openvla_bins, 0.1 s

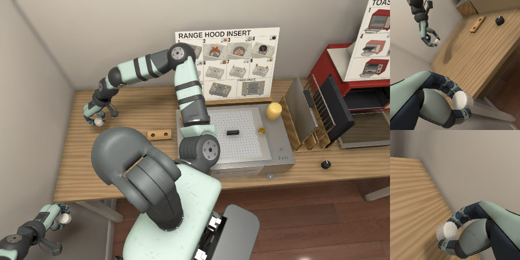R -401 -38 959, -3 47 88, -96 22 -15, 25, tips 12 18 105, 20 57 106, 6 55 105, -8 35 47. L -431 289 760, -1 48 88, 0 88 -48, 25, tips 13 -20 104, 20 -58 105, 5 -56 105, -9 -36 47. Base. Camera 975, 1 -49 -87

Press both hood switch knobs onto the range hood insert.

143 133 113 129 118 111 31 128 128 128 128 128 128 128 128 128 128 128 128 128 133 116 128 133 135 30 128 128 128 128 128 128 128 128 128 128 128 128 128 128 128
